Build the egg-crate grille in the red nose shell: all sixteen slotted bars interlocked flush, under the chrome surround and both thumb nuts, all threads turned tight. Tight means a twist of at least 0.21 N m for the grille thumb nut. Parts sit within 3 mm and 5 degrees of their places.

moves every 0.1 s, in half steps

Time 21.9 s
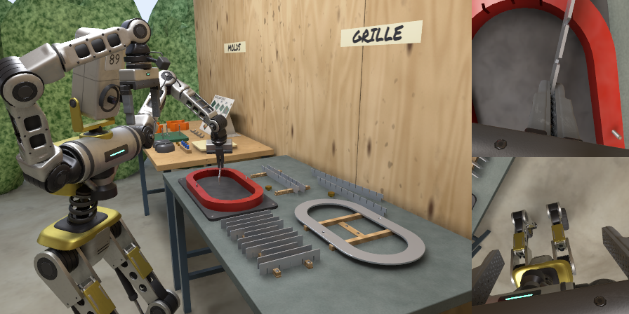C515 R442540491500600500467500406110e386510454 L481621642498595530600500504003e428526651

L478500419498464500500
L476502417498464500500
L478510419498466500500
L480518426500468500500
L487524448500478500500
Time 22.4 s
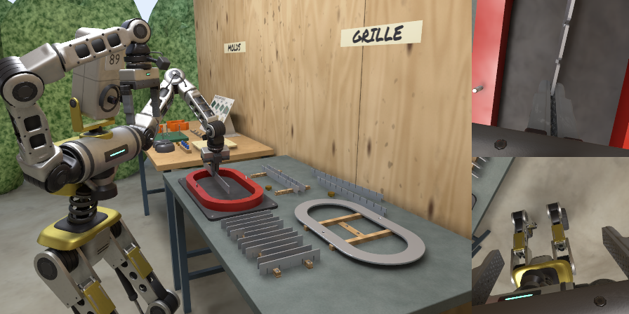C515 R442540491500600500467500406110e386510454 L476624621490595529594500535003e439525644

L492524472498488500500
L496516489
hold
hold
hold
L500512500
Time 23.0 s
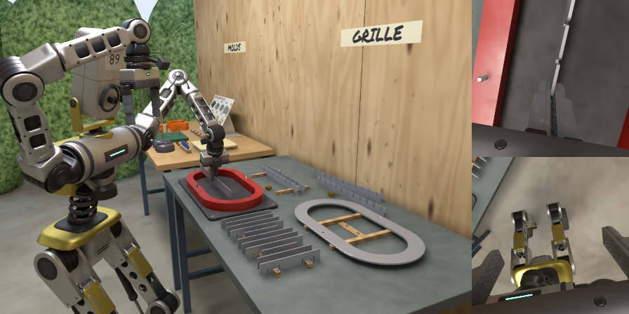C515 R442540491500600500467500406110e386510454 L475626619489596527593500537003e443526642

L500524498
L500524498
L500518500
L500512500
L502508500
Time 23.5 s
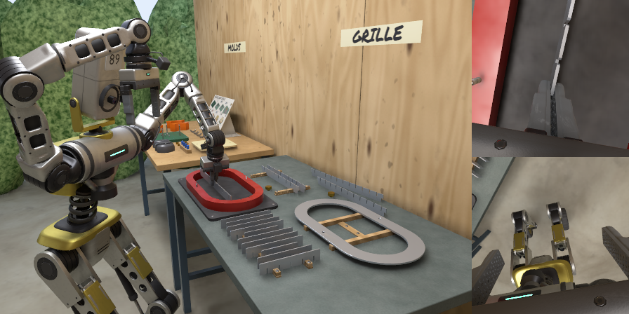C515 R442540491500600500467500406110e386510453 L475632619489596527593500537003e447528641

L502506500
hold
L502500502
L503500503
hold
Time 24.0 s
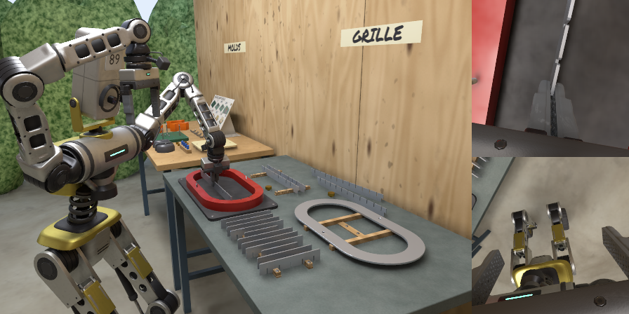C515 R442540491500600500467500406110e386510453 L475633619489596527593500538003e447529642

hold
L502502500
L500502500
L500502500
L500504498
hold
